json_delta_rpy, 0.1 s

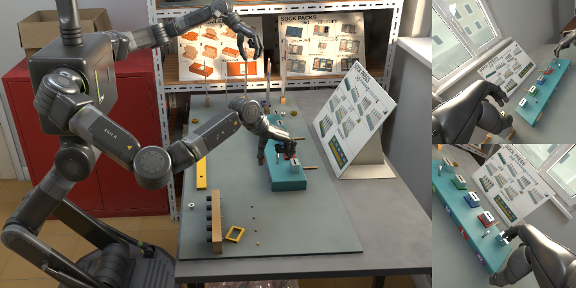R 617 -108 114, 4 1 -100, 89 45 4, 82, tips 15 -2 124, 24 95 125, 6 95 126, -10 41 63, -22 40 58. L 548 371 285, 8 -23 -97, -92 36 -16, 26, tips 15 -27 124, 23 -69 125, 6 -67 125, -10 -40 65, -21 -39 59. Base. Camera 521 -1270 807, -6 87 -48, 100 5 -4

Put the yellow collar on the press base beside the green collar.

{"right": {"position": {"x": -12.7, "y": -24.3, "z": -3.3}, "rotation": {"roll": -0.2, "pitch": 0.1, "yaw": 4.6}, "grip": 0.85, "ring": {"ring_x": 0.0, "ring_y": 0.0, "ring_z": 1.2}, "little": {"little_x": 0.9, "little_y": -0.2, "little_z": 1.0}}, "left": {"position": {"x": 17.5, "y": 16.6, "z": 7.3}, "rotation": {"roll": 1.1, "pitch": 2.2, "yaw": 5.2}, "grip": 0.30}}
